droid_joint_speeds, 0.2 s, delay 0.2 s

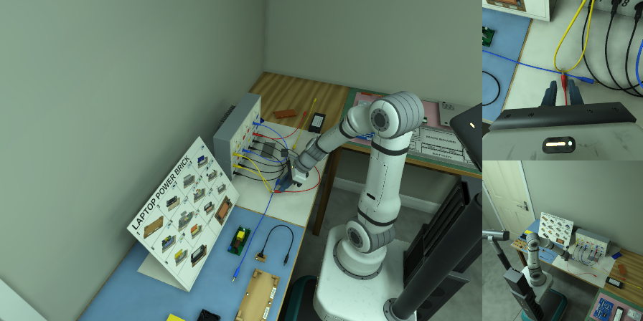R joints 43 4 143 57 31 -111, 381 -167 42, 47 16 -87, 32 -95 0, 23. Torso joints 411. Base. Camera 225 673 965, 27 -68 -68, -94 -35 -1

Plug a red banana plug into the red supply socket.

[-0.01, 0.21, 0.04, 0.44, -0.08, -0.55, 0.79, 0.000, 0.000, 0.000, 0.00]
